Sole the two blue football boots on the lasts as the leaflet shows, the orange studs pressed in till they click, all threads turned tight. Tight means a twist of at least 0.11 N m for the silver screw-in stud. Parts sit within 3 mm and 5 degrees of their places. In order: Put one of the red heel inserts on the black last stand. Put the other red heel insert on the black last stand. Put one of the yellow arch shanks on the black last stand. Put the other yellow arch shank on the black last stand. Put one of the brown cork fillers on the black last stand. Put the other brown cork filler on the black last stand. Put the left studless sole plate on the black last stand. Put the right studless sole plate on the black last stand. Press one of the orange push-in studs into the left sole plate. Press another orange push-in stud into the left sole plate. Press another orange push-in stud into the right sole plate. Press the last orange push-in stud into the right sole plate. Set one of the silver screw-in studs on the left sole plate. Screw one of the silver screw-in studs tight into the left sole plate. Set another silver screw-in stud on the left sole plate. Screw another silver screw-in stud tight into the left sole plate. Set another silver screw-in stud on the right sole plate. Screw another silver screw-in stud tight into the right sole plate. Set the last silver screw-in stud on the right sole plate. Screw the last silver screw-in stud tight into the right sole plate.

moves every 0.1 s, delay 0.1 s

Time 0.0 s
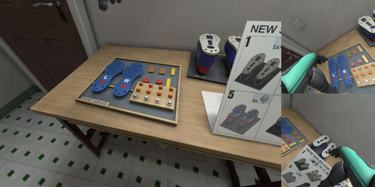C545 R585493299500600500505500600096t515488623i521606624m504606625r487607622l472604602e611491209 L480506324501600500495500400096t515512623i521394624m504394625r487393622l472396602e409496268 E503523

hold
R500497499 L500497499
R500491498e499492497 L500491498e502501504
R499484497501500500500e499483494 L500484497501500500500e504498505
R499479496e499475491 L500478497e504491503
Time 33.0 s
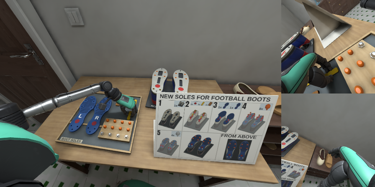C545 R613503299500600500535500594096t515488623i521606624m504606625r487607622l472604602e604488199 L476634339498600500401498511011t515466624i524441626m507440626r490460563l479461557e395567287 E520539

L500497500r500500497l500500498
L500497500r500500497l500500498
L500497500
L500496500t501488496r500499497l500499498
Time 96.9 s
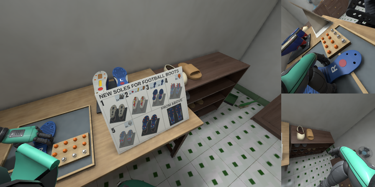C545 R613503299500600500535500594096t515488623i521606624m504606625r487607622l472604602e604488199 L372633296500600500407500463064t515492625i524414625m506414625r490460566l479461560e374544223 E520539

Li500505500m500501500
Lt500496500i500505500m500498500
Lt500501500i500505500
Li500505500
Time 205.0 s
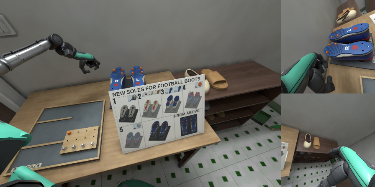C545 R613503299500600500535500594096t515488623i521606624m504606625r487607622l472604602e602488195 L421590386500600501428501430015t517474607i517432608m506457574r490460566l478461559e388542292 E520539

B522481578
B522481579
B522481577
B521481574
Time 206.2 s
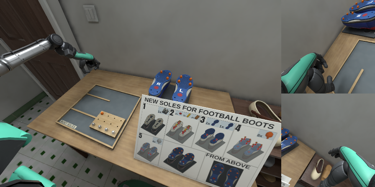C545 R613503299500600500535501594096t515488623i521606624m504606625r487607622l472604602e603488198 L421590386500600501428501430015t517474607i517432608m506457574r490460566l478461559e387541289 E520539

hold
hold
hold
hold
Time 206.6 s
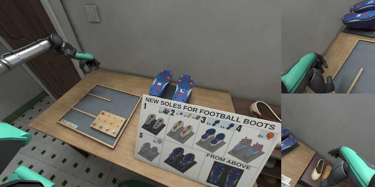C545 R613503299500600500535500594096t515488623i521606624m504606625r487607622l472604602e604488199 L421590386500600501428501430015t517474607i517432608m506457574r490460566l478461559e388542289 E520539

L502502496500504500500
L503505491500509500500
L503509487500513500500
L504510484500516500500
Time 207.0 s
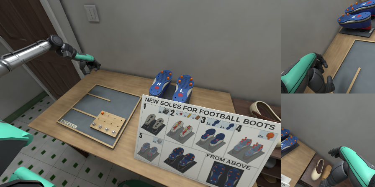C545 R613503299500600500535500594096t515488623i521606624m504606625r487607622l472604602e604488199 L422591384500600501422501437015t517474607i517432608m506457574r490460566l478461559e387542289 E520539

L505511483500518500500
L506511483500519500500
L506512483499519500500
L506512482499518500500
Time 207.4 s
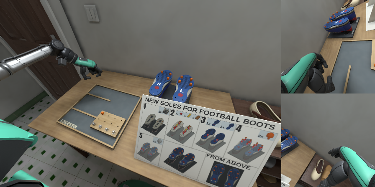C545 R613503299500600500535500594096t515488623i521606624m504606625r487607622l472604602e604488199 L425596377500600501408500460015t517474607i517432608m506457574r490460566l478461559e387543288 E520539

L506512482499518499500
L506511483500518500500
L506511483500518500500
L506512483499519500500
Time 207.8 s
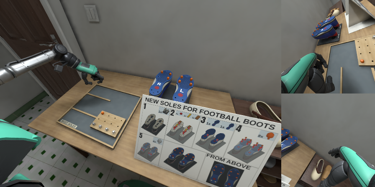C545 R613503299500600500535500594096t515488623i521606624m504606625r487607622l472604602e604488199 L427601369500600501401500486015t517474607i517432608m506457574r490460566l478461559e387544288 E520539

L506512483499519500500
L506511483500518500500
L505511482500518500500
L506511482499518500500
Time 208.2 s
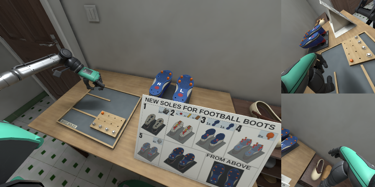C545 R613503299500600500535500594096t515488623i521606624m504606625r487607622l472604602e604488199 L430607362500600501401500514015t517474607i517432608m506457574r490460566l478461559e388546289 E520539

L506512482499518500500
L506512483500519500500
L506511483500519500500e503501503
L506511483499518500500e503499503
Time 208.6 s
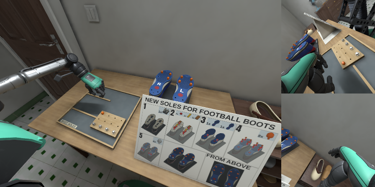C545 R613503299500600500535500594096t515488623i521606624m504606625r487607622l472604602e604488199 L432612355500600501409500541015t517474607i517432608m506457574r490460566l478461559e389548289 E520539

L505511483499518500500e503502503
L506512483500518500500
L506511484500518500500
L505510485500518500500
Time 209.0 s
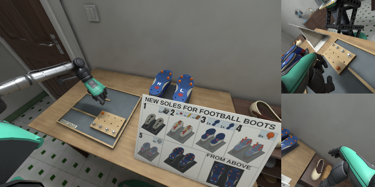C545 R613503299500600500535500594096t515488623i521606624m504606625r487607622l472604602e604488199 L435617347500600501423499564015t517474607i517432608m506457574r490460566l478461559e390548290 E520539

L504512486499516500500
L503514488499513500500
L503518492500508500500
L502519495
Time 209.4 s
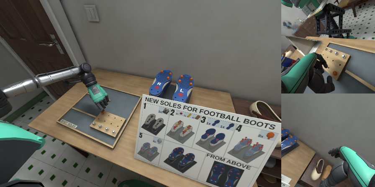C545 R613503299500600500535500594096t515488623i521606624m504606625r487607622l472604602e604488199 L437622342500600501439500579015t517474607i517432608m506457574r490460566l478461559e391551292 E520539

L501513497
hold
hold
hold
L499508500
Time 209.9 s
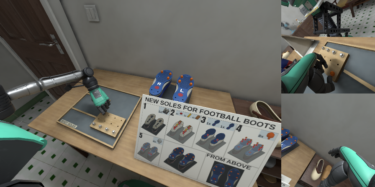C545 R613503299500600500535500594096t515488623i521606624m504606625r487607622l472604602e604488199 L437627341500600501439500580015t517474607i517432608m506457574r490460566l478461559e392552292 E520539

L499517500500500501500
L499517500
L500511500
hold
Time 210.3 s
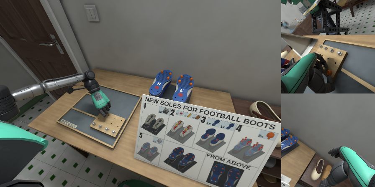C545 R613503299500600500535500594096t515488623i521606624m504606625r487607622l472604602e604488199 L437632341499600500439499580015t517474607i517432608m506457574r490460566l478461559e394554293 E520539

L500501500
Lt500497500i500503500
Lt500495500i500505500
hold
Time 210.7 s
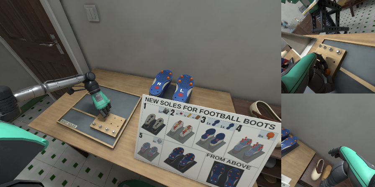C545 R613503299500600500535500594096t515488623i521606624m504606625r487607622l472604602e604488199 L437634341499600501439499580014t517474607i517433608m506457574r490460566l478461559e394555293 E520539

Li500505500
Li501505500
Lt501498500i501505500
Lt501498500i501505500
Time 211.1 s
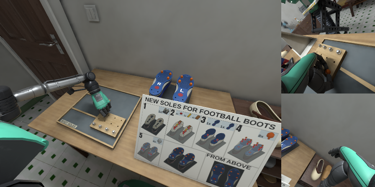C545 R613503299500600500535500594096t515488623i521606624m504606625r487607622l472604602e604488199 L437634341499600501439499580006t517469607i518439608m506457574r490460566l478461559e394555293 E520539

Lt500499500i500501500
Lt500499498i500502498
Lt500496497i500504497m500500497r500500498l501499498
L500499500t501495497i501506497r500500497
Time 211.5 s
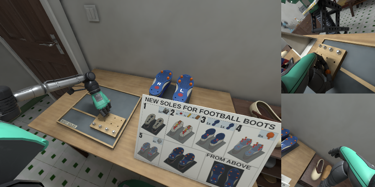C545 R613503299500600500535500594096t515488623i521606624m504606625r487607622l472604602e604488199 L437634341499600501439499580005t517469607i518440608m506457574r490460566l478461559e394555293 E520539

L500495500i501506497m500500497l501500497
L500490500t500495498i501507497m500500497r500500497l500500498
L500487500m500500497r500500497l500500498
L500485500m500500497l500500498
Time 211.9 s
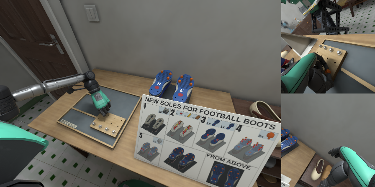C545 R613503299500600500535500594096t515488623i521606624m504606625r487607622l472604602e604488199 L437632341499600501439499580004t518467606i518441608m506457570r491460562l479461557e393554292 E520539

L502480501m500500497r500500497l500499498
L504476503500499500500
L507481504500495500500i501508496m500500497r499499497l500499498
L509489505500490500500
